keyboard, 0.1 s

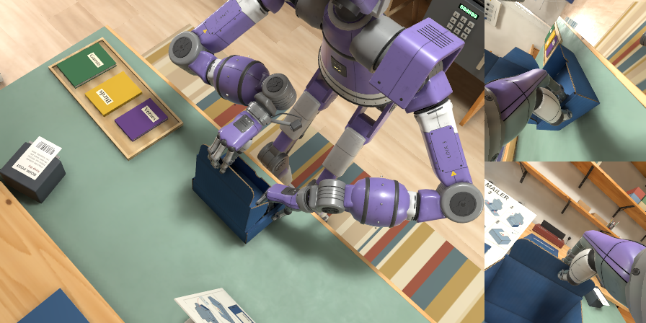R 41 1184 661, -37 86 -35, -62 -51 -59, 0, tips 15 38 124, 22 50 126, 4 52 124, -13 51 122. L 181 1382 632, -27 93 -23, 76 6 -65, 3, tips 14 -36 124, 23 -53 125, 4 -56 124, -13 -59 121. Base. Camera 2167, 6 87 50, 100 -7 0

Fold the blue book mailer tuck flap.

R> a5 f4 s5 k2 j2 L> x3
